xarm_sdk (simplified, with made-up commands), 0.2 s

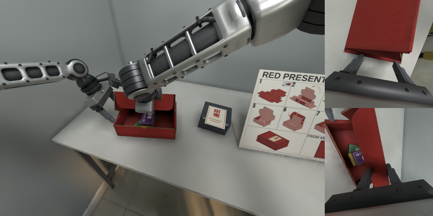R 479 64 169, 65 -1 -76, 76 -2 65, 42. L 492 220 84, -1 -43 -90, -100 2 0, 83. Base. Head 3 43. Camera 121 4 466, 73 4 -69, 5 -100 0
right.set_servo_cartesian([478.7, 64.4, 169.4, 139.4, -0.3, 88.7])
right.set_gripper_position(322)
left.set_servo_cartesian([492.1, 219.5, 84.1, 179.9, -25.6, -91.3])
left.set_gripper_position(639)
base.move(0.0, 0.0, 0.0)
head.move(2.8, 43.4)

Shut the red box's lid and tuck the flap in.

right.set_servo_cartesian([482.0, 63.6, 159.6, 140.9, -0.2, 88.7])
right.set_gripper_position(291)
left.set_servo_cartesian([490.8, 219.6, 76.3, 179.8, -24.9, -91.3])
left.set_gripper_position(646)
base.move(0.1, 0.1, 0.0)
